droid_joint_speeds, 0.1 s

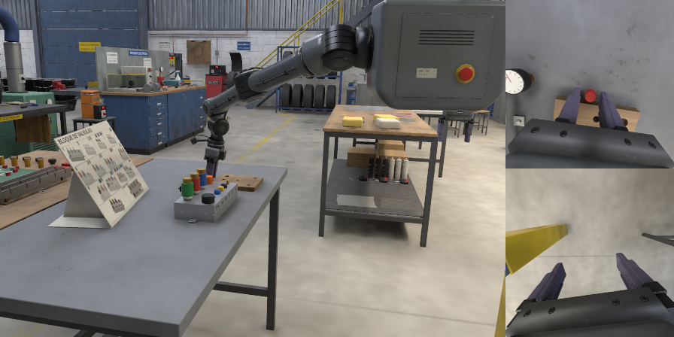R joints 102 44 -115 94 -73 8 139, 518 -289 205, 0 0 -100, 0 100 0, 94. L joints 53 53 -59 31 -66 -18 -41, 476 672 35, 3 15 -99, 99 -17 0, 35. Torso joints 525. Base. Camera -1269 420 485, 97 5 -23, 5 -100 2

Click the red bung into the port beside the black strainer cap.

[0.00, 0.01, 0.00, 0.01, 0.00, 0.00, 0.00, 0.00, -0.02, -0.05, -0.01, -0.08, 0.05, 0.03, -0.04, 0.63, 0.000, 0.000, 0.000, 0.00]
